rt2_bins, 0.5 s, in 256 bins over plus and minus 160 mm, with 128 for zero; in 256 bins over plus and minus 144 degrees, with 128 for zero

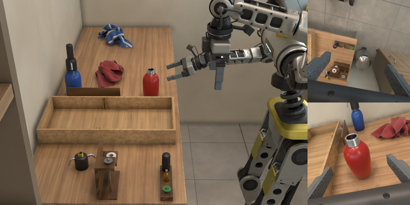R 464 -356 135, 93 -1 -36, -1 -100 0, 110. L 361 368 504, 0 0 -100, 0 100 0, 110. Base. Camera 540 1437 1070, 0 -85 -52, -100 0 0

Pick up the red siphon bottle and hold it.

0 174 128 106 128 128 128 0 128 128 128 128 128 128 0 128 128 128
